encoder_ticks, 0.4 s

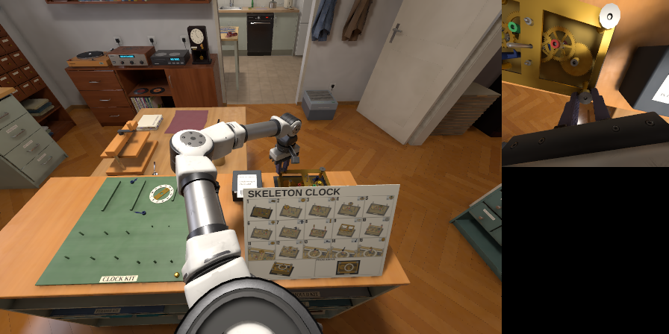R joints -25 95 104 82 83 77 97, 811 -149 76, 1 0 -100, -46 89 -1, 24. Torso joints 669. Base. Camera 251 -2 662, 70 -2 -71, -3 -100 0
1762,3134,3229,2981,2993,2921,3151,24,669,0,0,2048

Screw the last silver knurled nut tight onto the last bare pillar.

1763,3134,3228,2981,2998,2923,3198,0,669,0,0,2048
